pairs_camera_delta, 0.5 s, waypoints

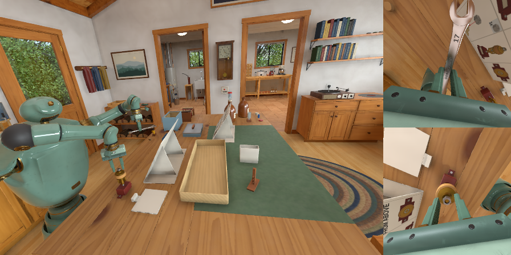R -391 217 851, 7 93 36, -90 21 -38, 33. L -383 11 1178, 8 93 36, 52 27 -81, 16. Base. Camera 630, -8 -93 -36

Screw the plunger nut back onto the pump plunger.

R: position x=-1 y=+0 z=+1 rotation rx=-2.0 ry=-23.6 rz=-8.9 | L: position x=+0 y=+0 z=+0 rotation rx=+0.0 ry=+0.0 rz=-0.1 grip=-16 | base forward=+0 left=+0 turn_left=+0.0
